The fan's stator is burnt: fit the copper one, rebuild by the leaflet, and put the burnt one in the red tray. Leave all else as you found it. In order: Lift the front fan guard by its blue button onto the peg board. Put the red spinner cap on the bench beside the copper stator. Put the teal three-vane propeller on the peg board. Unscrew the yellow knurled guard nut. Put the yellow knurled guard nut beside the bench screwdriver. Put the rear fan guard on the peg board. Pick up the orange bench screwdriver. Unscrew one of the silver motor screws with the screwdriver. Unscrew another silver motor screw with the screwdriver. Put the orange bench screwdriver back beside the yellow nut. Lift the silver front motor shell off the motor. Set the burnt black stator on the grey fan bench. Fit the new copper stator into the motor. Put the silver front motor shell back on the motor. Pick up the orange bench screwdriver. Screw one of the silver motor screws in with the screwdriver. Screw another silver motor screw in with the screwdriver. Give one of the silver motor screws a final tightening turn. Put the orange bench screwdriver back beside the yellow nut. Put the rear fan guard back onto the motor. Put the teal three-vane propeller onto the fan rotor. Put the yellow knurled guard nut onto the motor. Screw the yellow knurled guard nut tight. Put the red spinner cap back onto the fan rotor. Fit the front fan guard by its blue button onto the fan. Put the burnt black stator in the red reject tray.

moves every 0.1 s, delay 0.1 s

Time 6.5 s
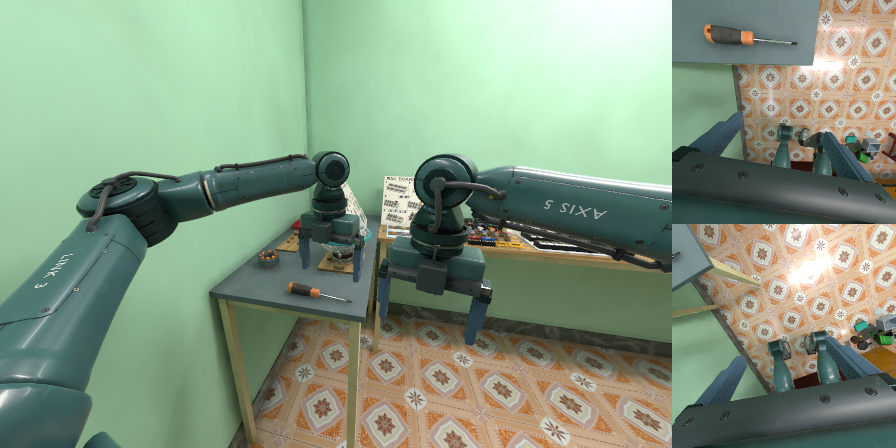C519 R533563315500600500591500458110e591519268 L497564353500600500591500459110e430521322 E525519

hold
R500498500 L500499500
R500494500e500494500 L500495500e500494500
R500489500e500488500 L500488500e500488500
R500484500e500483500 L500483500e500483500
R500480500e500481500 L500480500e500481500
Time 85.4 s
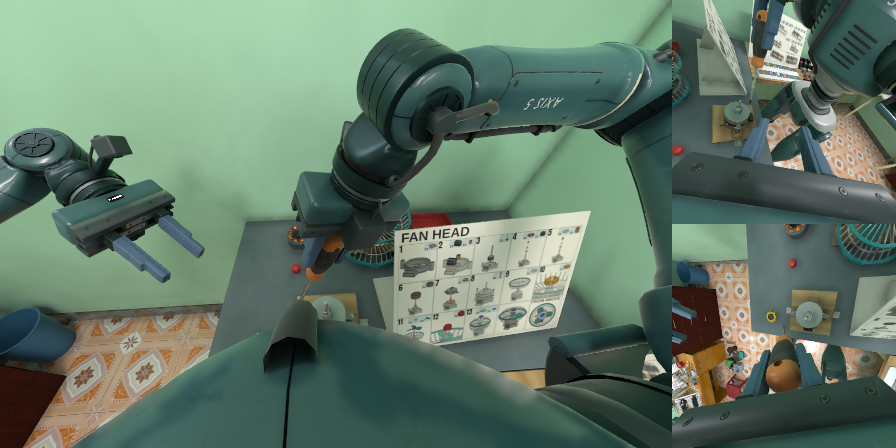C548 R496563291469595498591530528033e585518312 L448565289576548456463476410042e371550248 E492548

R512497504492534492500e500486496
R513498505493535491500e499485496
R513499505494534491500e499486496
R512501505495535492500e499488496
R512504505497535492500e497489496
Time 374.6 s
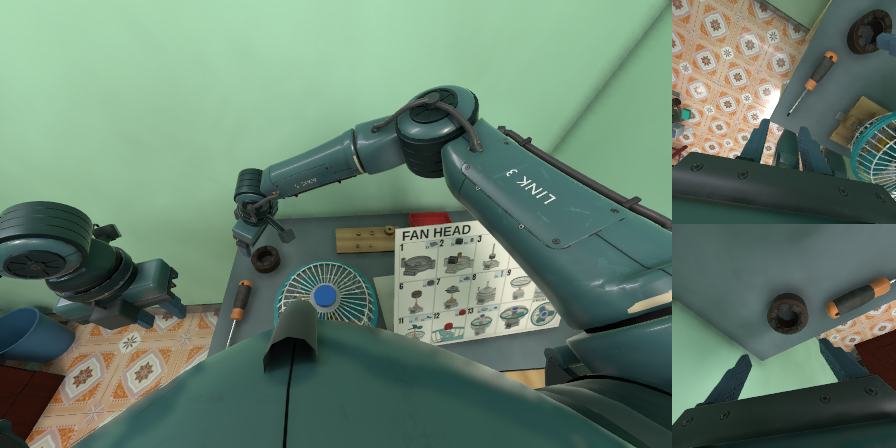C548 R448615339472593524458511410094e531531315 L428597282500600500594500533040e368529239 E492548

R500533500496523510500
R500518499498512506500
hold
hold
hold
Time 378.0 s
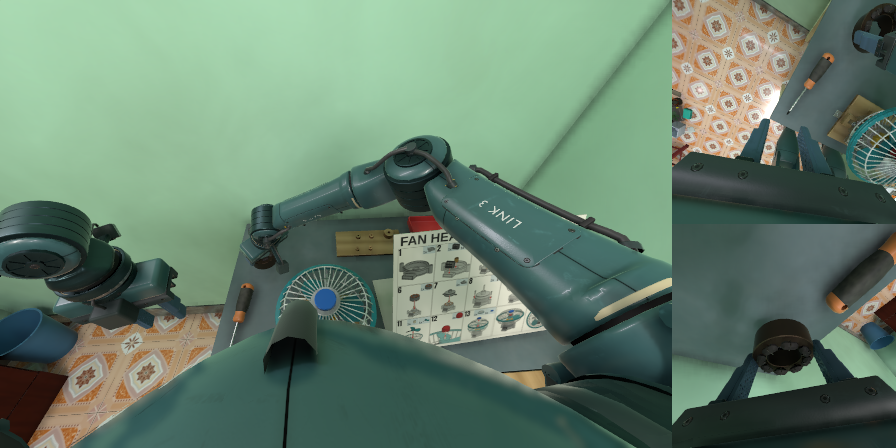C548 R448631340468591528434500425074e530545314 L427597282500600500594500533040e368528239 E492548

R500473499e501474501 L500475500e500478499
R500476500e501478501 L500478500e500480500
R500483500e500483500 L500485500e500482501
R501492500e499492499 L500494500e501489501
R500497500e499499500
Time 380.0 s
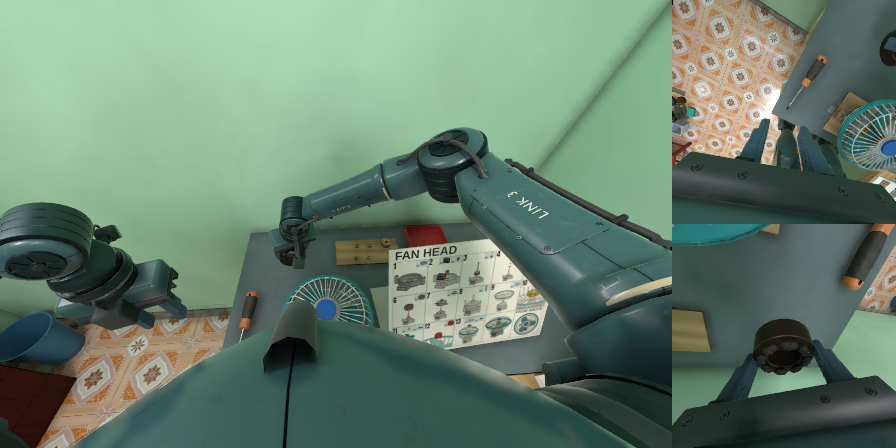C548 R473634345482596523407491464074e548543319 L427598282500600500594500533040e368528239 E492548

R553502511492530497500
R553502511493530497500
R554502511494530497500e525496501
R553502511495530496500
R553502511496530495500
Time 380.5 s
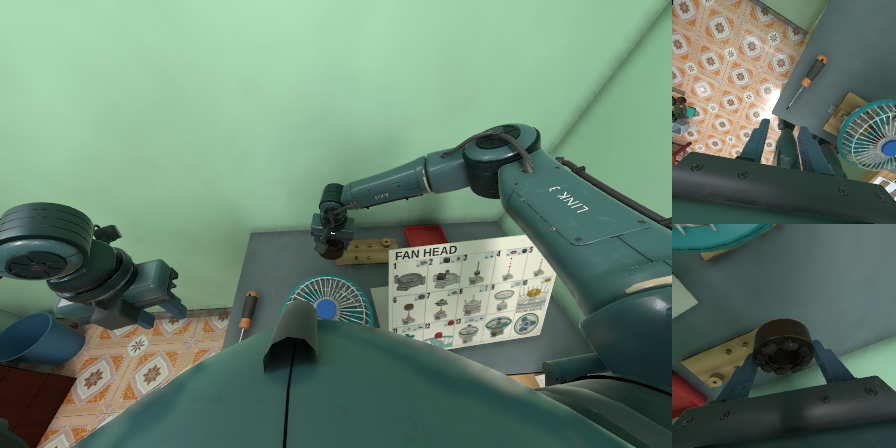C548 R502635352498599514403495522074e564541319 L427597282500600500594500533040e368528239 E492548

R553501511498530495500
R554502511498531494500
R552501511499530494500
R552501511500530493500
R553501510501530493500e512500498
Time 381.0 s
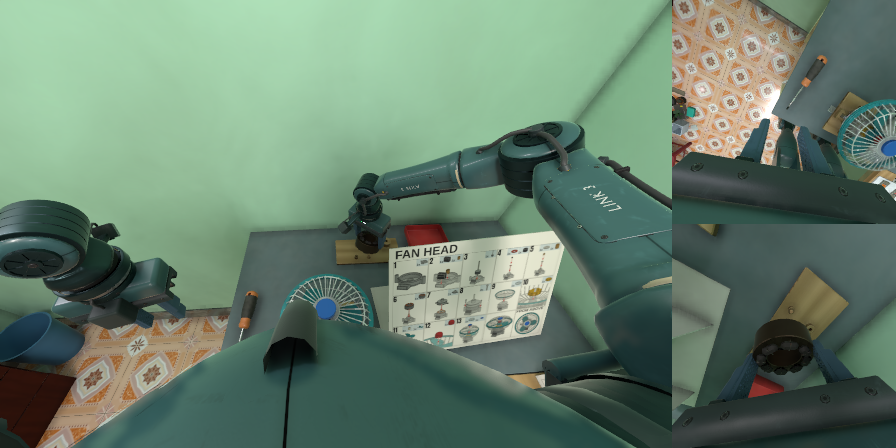C548 R528637357513599507427505568074e573541318 L427597282500600500594500533040e368528239 E492548

R553501510502529492500e514505496
R553500511503529491500e514510495
R553501511504529491500e511510496
R553500511506529491500e507506498
R551501510506528491500e503506499
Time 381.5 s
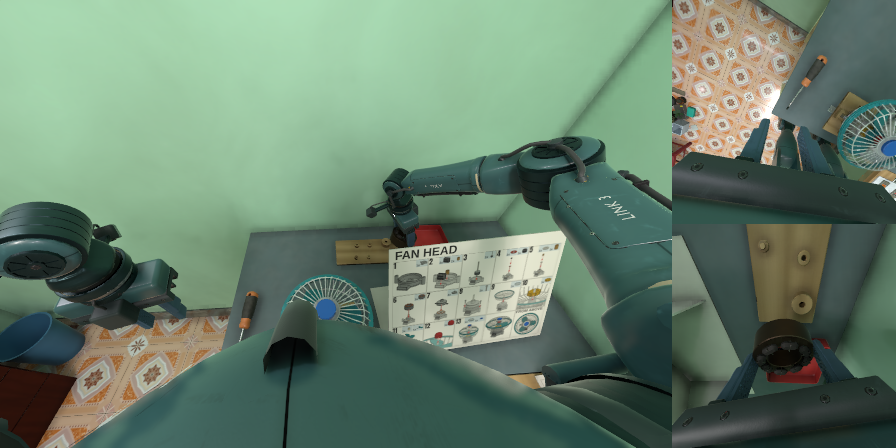C548 R561639365531595498483508598074e581546315 L427597282500600500594500533040e368528239 E492548

R546500510506525491500
R537500507505520492500
R520498504503511495500
R506497501
hold
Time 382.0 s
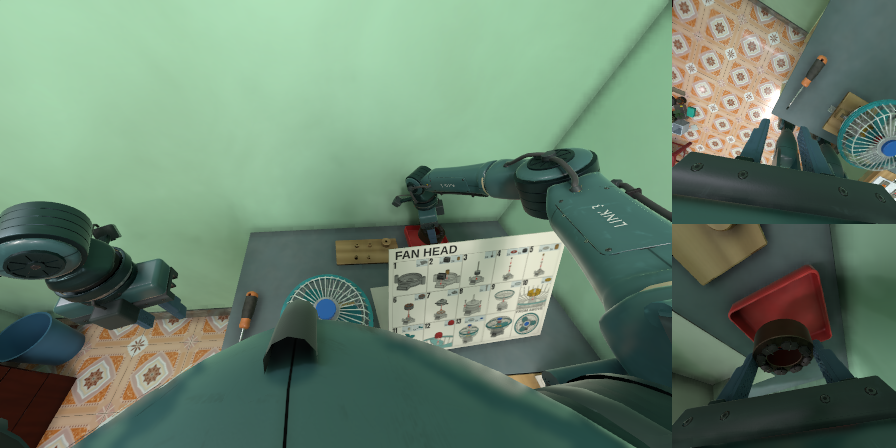C548 R579640368541591492519500598074e581549314 L427597282500600500594500533040e368528239 E492548

hold
hold
R502508505
R504517509
R502521506 L500500500
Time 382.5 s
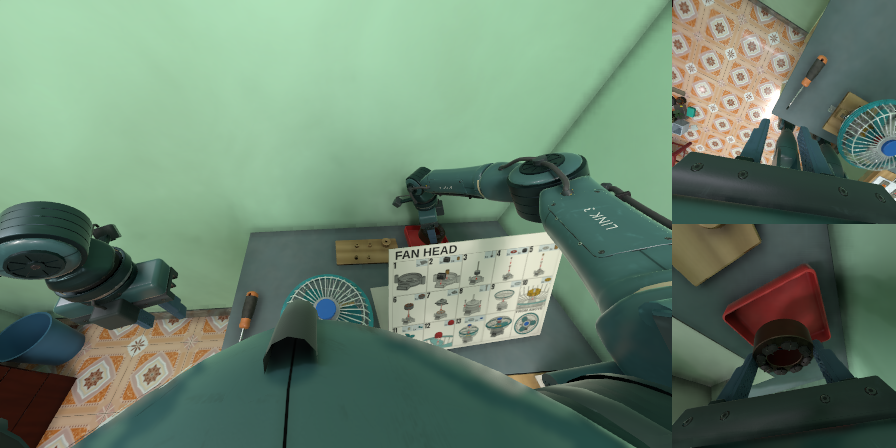C548 R581645370541591492519500598074e577554315 L427597282500600500594500533040e368528239 E492548

R500519503
R500513500
R500507500
R499502501
hold
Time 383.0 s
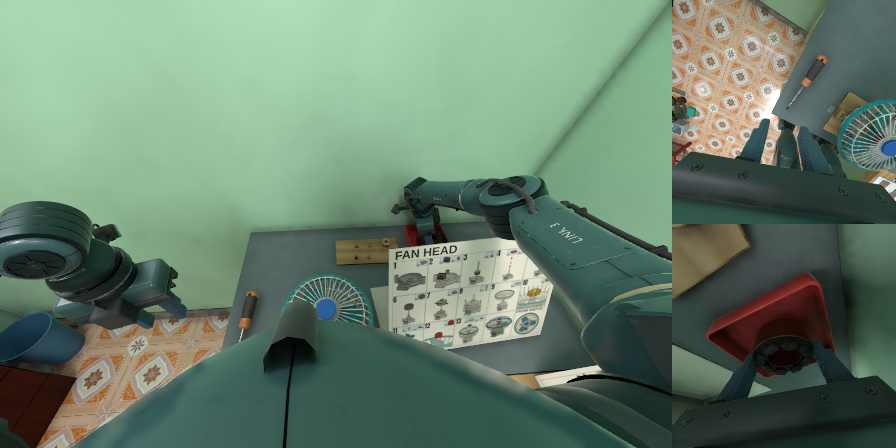C548 R581652371541591492519500598074e572560314 L427597282500600500594500533040e368528239 E492548

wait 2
R500498500
R500500500
R500501500
R499501500
R499498500
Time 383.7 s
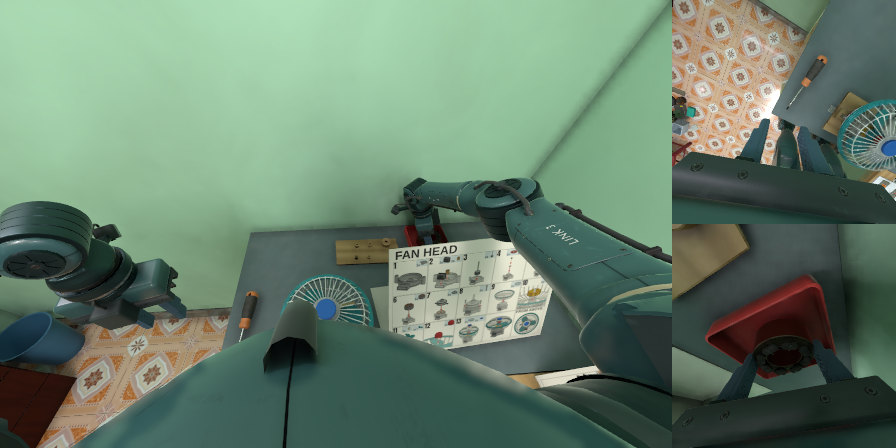C548 R581652371541591492519500598074e571561314 L427597282500600500594500533040e368528239 E492548

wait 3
R500498500
hold
R500500500500500500514
hold
hold
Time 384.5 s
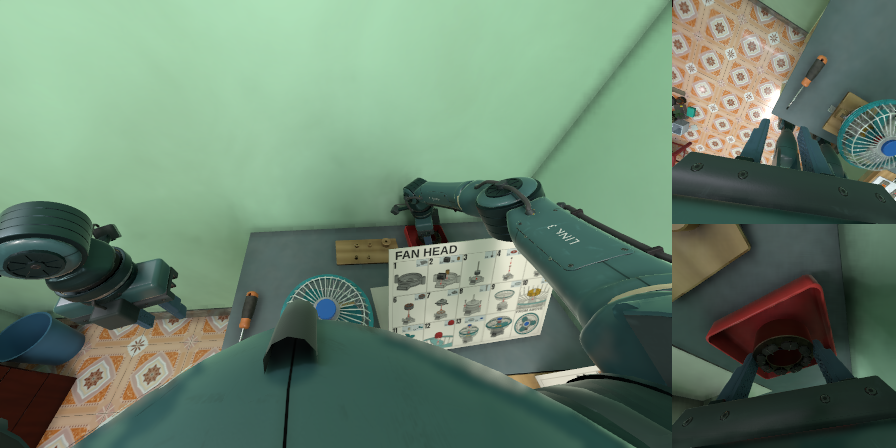C548 R581652371541591492519500598081e571561314 L427597282500600500594500533040e368528239 E492548

hold
R500495500
R500486500
R501476500
R500468500
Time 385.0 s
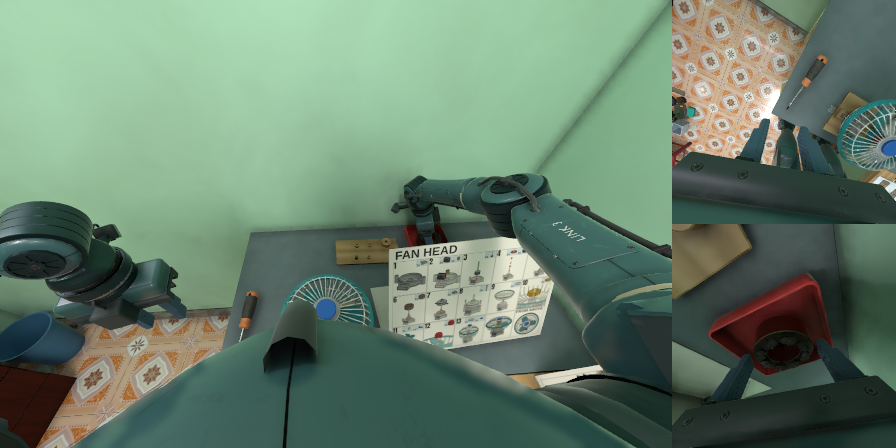C548 R581648371541591492519500598088e576556315 L427597282500600500594500533040e368528239 E492548

R500465499
R500466499
R500474500
R500488500
hold
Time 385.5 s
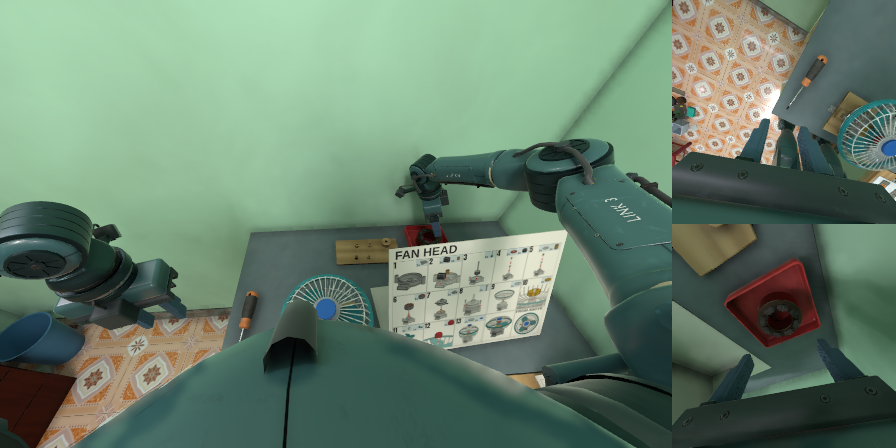C548 R581631371541591493518500598088e583545315 L427597282500600500594500533040e368528239 E492548

hold
hold
hold
hold
hold
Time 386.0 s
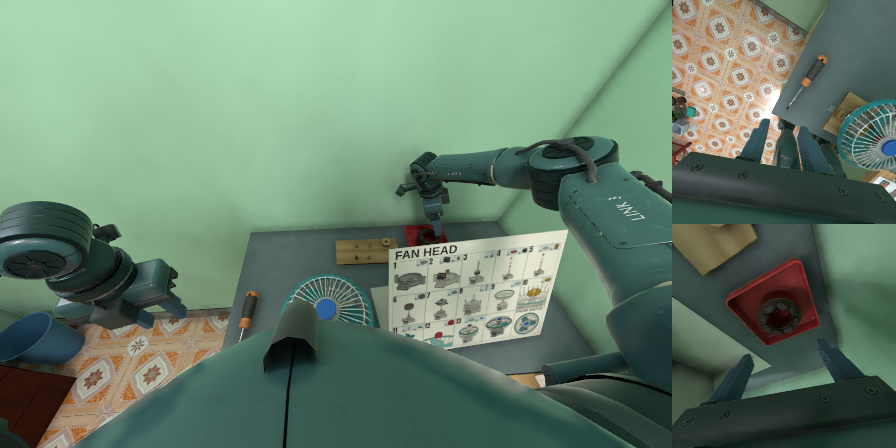C548 R581632371541591492519500598088e583545315 L427597282500600500594500533040e368528239 E492548

hold
hold
hold
hold
hold
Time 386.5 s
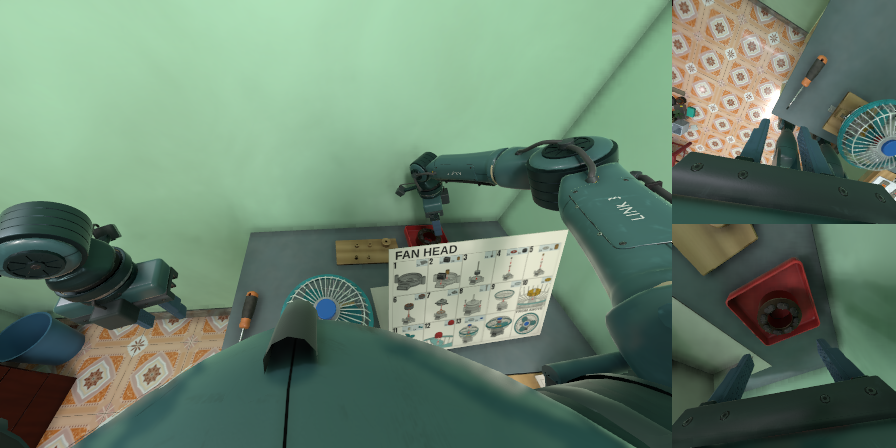C548 R581632371541591492519500598088e583545315 L427597282500600500594500533040e368528239 E492548

done
